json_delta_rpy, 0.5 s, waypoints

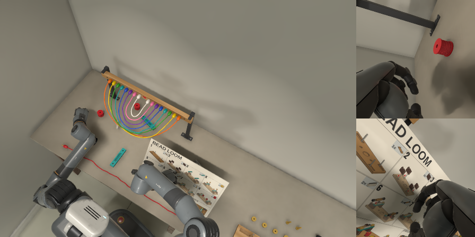R 421 -50 194, 7 -29 -96, 97 -20 13, 7, tips 17 30 108, 25 63 108, 6 44 75, -13 40 67. L 376 608 60, -13 61 -78, -87 -44 -20, 7, tips 17 -30 107, 25 -63 109, 6 -44 75, -13 -40 66. Base. Camera 165 -213 1465, 38 25 -89, 66 -75 7

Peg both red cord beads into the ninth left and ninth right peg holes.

{"right": {"position": {"x": -51.7, "y": -129.1, "z": -145.4}, "rotation": {"roll": -4.0, "pitch": 2.4, "yaw": -8.8}, "thumb": {"thumb_x": 0.1, "thumb_y": 0.3, "thumb_z": 0.3}, "index": {"index_x": 0.1, "index_y": 0.3, "index_z": 0.3}, "middle": {"middle_x": 0.0, "middle_y": 0.0, "middle_z": 0.1}, "ring": {"ring_x": -0.1, "ring_y": 0.0, "ring_z": -0.7}}, "left": {"position": {"x": -143.3, "y": -64.3, "z": -22.4}, "rotation": {"roll": -1.7, "pitch": 5.0, "yaw": 18.2}, "thumb": {"thumb_x": -0.1, "thumb_y": 0.3, "thumb_z": 0.1}, "index": {"index_x": 0.0, "index_y": -0.7, "index_z": 0.2}, "middle": {"middle_x": 0.0, "middle_y": -0.3, "middle_z": 0.1}, "ring": {"ring_x": -0.2, "ring_y": 0.0, "ring_z": 0.1}}, "base": {"forward": 0.1, "left": 0.0, "turn_left": 0.0}}
